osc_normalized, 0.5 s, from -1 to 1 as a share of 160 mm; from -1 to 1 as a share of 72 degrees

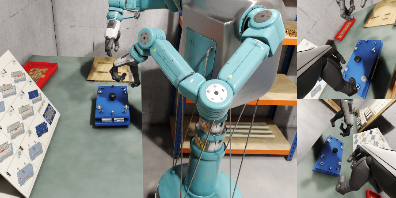R 409 -209 190, 0 0 -100, 65 76 0, 30, tips 16 16 108, 16 78 110, 6 43 75. L 439 0 152, 0 0 -100, -63 78 0, 31, tips 16 -13 113, 16 -75 108, 6 -44 75. Base. Camera 799 901 635, -40 -78 -49, -90 43 5

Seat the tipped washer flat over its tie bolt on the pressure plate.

[-0.049, 0.367, -0.228, -0.002, 0.002, -0.078, 0.58, 0.000, 0.009, 0.000, 0.001, -0.029, 0.002, 0.000, 0.000, 0.000, -0.017, 0.022, -0.173, 0.000, 0.000, 0.011, 0.64, 0.006, -0.041, -0.004, 0.007, 0.020, -0.002, 0.000, 0.000, 0.000, 0.000, 0.000, 0.000]
